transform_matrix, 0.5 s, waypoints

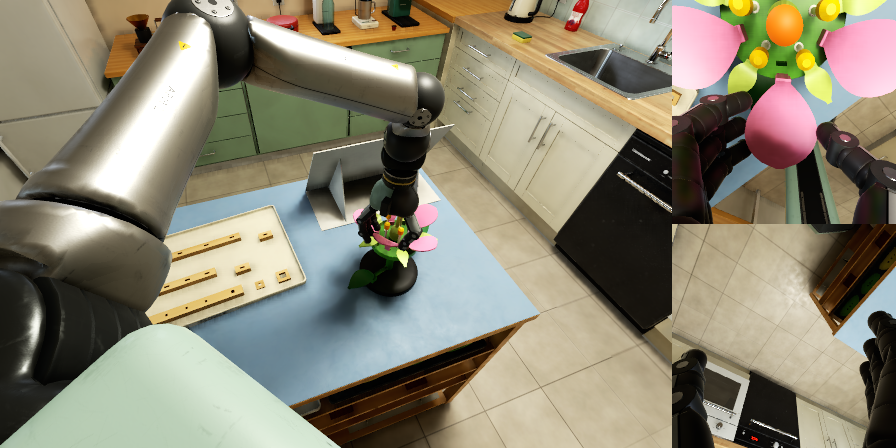R 464 -377 541, 0 0 -100, 0 100 0, 126, tips 0 -75 145, 23 74 147, 0 74 147, -23 74 147. L 559 202 232, -8 -2 -100, 4 -100 1, 57, tips 0 36 145, 23 -34 147, 0 -38 147, -23 -34 146. Base. Head 34 48. Camera 122 43 776, 56 37 -74, 55 -83 0
right matrix: -1.000 0.000 -0.002 0.464 0.000 1.000 0.002 -0.377 0.002 0.002 -1.000 0.541; gripper: 0.126; thumb: 0.000 -0.075 0.145; index: 0.023 0.074 0.147; middle: 0.000 0.074 0.147; ring: -0.023 0.074 0.147
left matrix: 0.996 0.037 -0.082 0.559 0.036 -0.999 -0.017 0.202 -0.083 0.014 -0.996 0.232; gripper: 0.057; thumb: 0.000 0.036 0.145; index: 0.023 -0.034 0.147; middle: 0.000 -0.038 0.147; ring: -0.023 -0.034 0.146
base: 0.000 0.000 0.000
head: 0.585 0.833

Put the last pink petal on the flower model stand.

right matrix: -1.000 0.000 -0.001 0.464 0.000 1.000 0.001 -0.376 0.001 0.001 -1.000 0.541
left matrix: 0.996 0.038 -0.082 0.561 0.036 -0.999 -0.016 0.204 -0.083 0.013 -0.996 0.230; gripper: 0.042; thumb: 0.000 0.034 0.145; middle: 0.000 -0.034 0.147; ring: -0.023 -0.033 0.146
head: 0.587 0.833
